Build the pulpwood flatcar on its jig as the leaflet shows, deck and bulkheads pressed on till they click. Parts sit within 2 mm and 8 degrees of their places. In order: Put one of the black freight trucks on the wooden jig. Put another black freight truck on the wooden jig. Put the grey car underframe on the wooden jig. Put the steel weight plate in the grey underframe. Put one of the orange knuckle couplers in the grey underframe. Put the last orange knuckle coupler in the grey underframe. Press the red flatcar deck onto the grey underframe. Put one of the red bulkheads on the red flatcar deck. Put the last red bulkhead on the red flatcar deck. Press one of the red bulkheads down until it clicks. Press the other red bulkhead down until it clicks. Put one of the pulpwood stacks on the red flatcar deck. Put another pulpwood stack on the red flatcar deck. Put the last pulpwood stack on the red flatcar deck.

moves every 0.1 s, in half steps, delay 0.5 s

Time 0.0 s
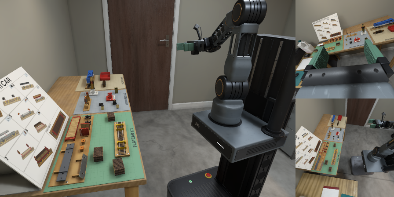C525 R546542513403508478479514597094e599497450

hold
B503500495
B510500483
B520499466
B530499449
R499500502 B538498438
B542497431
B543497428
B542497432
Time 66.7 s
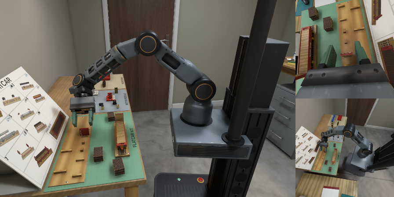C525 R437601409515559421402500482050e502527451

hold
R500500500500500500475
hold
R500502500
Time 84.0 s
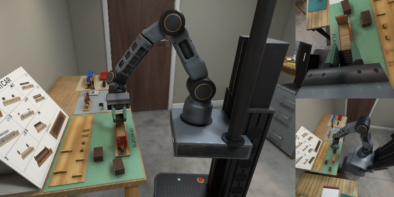C525 R474600414515562423402500481031e525507453

R497504510
R497508510
R498508503500498500510
R499506502
hold
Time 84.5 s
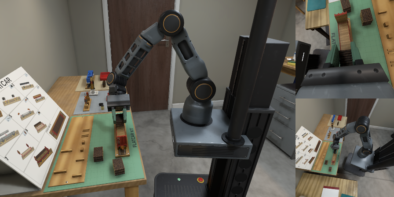C525 R474601414515562423402500481031e524508453

hold
hold
hold
R501478498
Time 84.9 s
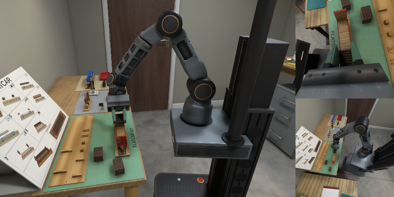C525 R474602416515562423402500481031e523508453

R500454496
R493430480
R485420459500500500505
R473434431502500501500
R466458411502498501500
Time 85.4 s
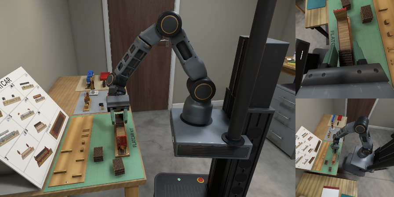C525 R474602416515562423402500481041e523508453

R460484401503498499500
R461504399503498499500
R465532406502498501500
R466558418
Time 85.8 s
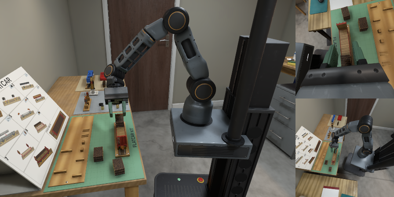C525 R472588410515562423402500481041e530504450

R476578445
R486584469
R494570487
R498550496
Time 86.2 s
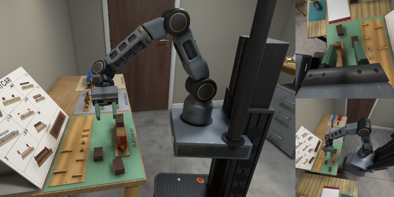C525 R465585392516564425402501479046e526507445

R500526500
hold
hold
hold
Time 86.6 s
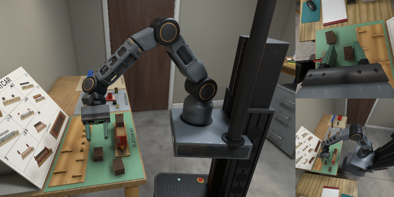C525 R460599380517564425402500479046e515515437

R499514502
R499528502
R500534500
R500528500503500499500
